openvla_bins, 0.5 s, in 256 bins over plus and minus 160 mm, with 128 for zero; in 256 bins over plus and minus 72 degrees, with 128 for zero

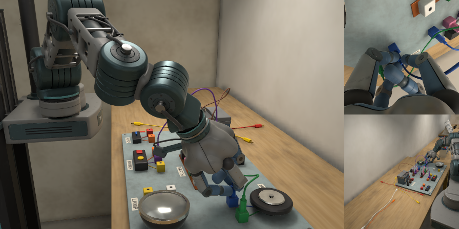R 125 137 615, 52 68 52, 72 -68 17, 0, tips 0 -20 157, 11 0 158, 0 -23 109, -9 0 158. Base. Camera 1247, 1 -95 -32

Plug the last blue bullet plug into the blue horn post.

128 128 128 128 128 128 0 128 128 128 148 128 133 128 128 128 109 128 132 128 128 128
